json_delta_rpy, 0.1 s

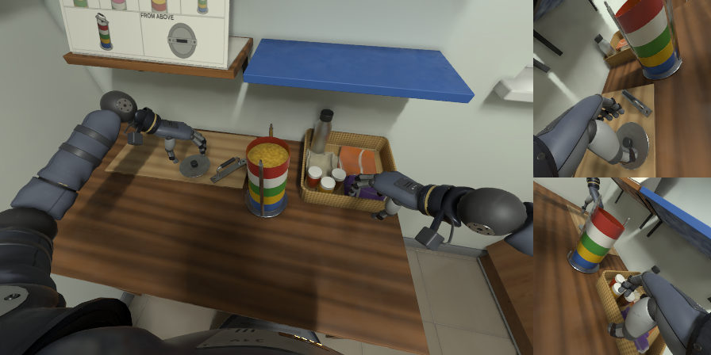R 427 -196 148, 18 17 -97, 72 65 24, 59, tips 15 10 125, 24 84 126, 7 84 126, -10 40 66, -21 39 60. L 551 323 113, -1 0 -100, -52 85 0, 69, tips 15 -5 125, 21 -88 126, 4 -89 125, -12 -90 122, -28 -91 109. Base. Head 8 52. Camera 124 11 596, 61 9 -79, 14 -99 0

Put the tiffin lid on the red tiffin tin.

{"left": {"position": {"x": 7.2, "y": 4.9, "z": -8.8}, "rotation": {"roll": 0.0, "pitch": -0.4, "yaw": 1.7}, "grip": 0.62, "thumb": {"thumb_x": 0.0, "thumb_y": 3.0, "thumb_z": 0.0}, "ring": {"ring_x": -1.0, "ring_y": 3.0, "ring_z": -0.1}, "little": {"little_x": -0.3, "little_y": 1.4, "little_z": 0.6}}}
